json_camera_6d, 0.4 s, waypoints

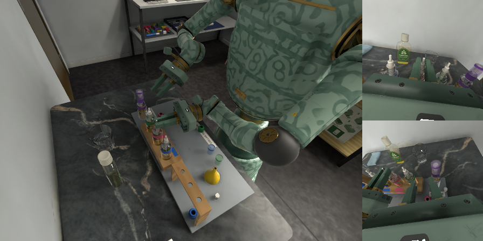R -94 -114 702, -67 74 4, -63 -60 50, 32. L -79 8 613, -94 27 -22, -35 -71 61, 11. Base. Camera 607, 6 -67 -74
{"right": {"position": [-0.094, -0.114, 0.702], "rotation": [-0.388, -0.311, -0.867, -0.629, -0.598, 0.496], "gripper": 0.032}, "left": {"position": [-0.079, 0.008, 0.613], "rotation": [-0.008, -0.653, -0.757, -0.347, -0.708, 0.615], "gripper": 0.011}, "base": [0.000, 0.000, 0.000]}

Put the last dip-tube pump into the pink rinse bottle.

{"right": {"position": [-0.094, -0.114, 0.701], "rotation": [-0.388, -0.311, -0.867, -0.629, -0.598, 0.496], "gripper": 0.032}, "left": {"position": [-0.079, 0.010, 0.615], "rotation": [-0.010, -0.652, -0.758, -0.345, -0.710, 0.614], "gripper": 0.008}, "base": [0.000, 0.000, 0.000]}
